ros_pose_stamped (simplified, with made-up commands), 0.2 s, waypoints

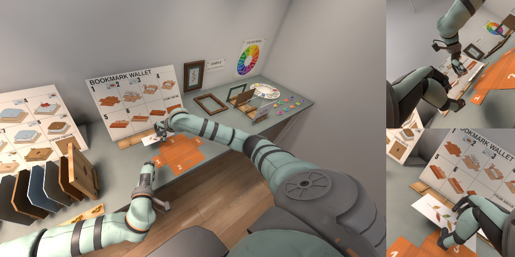R 562 -164 66, 2 27 -96, 100 3 3, 28, tips 13 12 91, 13 68 91, 5 38 54. L 431 -82 68, 65 -30 -70, -63 30 -72, 3, tips 16 -13 104, 16 -27 66, 5 -30 61. Base. Camera 126 -46 579, 57 -41 -72, -53 -85 6
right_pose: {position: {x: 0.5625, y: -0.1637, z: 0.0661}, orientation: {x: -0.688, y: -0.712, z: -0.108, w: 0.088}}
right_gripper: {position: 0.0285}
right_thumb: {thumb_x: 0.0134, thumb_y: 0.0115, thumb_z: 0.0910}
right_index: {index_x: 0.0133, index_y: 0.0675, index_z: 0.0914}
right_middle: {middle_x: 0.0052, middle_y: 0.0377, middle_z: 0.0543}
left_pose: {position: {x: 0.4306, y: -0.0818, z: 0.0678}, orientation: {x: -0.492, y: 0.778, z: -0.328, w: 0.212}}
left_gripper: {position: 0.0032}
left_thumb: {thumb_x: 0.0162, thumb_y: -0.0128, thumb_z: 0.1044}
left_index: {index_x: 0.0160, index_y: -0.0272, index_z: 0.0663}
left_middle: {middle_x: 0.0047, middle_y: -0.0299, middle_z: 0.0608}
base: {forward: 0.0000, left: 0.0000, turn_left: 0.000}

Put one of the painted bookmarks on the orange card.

right_pose: {position: {x: 0.5270, y: -0.1950, z: 0.0606}, orientation: {x: -0.686, y: -0.714, z: -0.105, w: 0.097}}
right_gripper: {position: 0.0131}
right_thumb: {thumb_x: 0.0134, thumb_y: 0.0159, thumb_z: 0.0903}
right_index: {index_x: 0.0139, index_y: 0.0626, index_z: 0.0905}
right_middle: {middle_x: 0.0052, middle_y: 0.0372, middle_z: 0.0550}
left_pose: {position: {x: 0.4305, y: -0.0818, z: 0.0679}, orientation: {x: -0.493, y: 0.778, z: -0.328, w: 0.212}}
left_gripper: {position: 0.0027}
left_thumb: {thumb_x: 0.0161, thumb_y: -0.0123, thumb_z: 0.1042}
left_index: {index_x: 0.0160, index_y: -0.0270, index_z: 0.0666}
left_middle: {middle_x: 0.0047, middle_y: -0.0294, middle_z: 0.0610}
base: {forward: 0.0000, left: -0.0002, turn_left: 0.000}
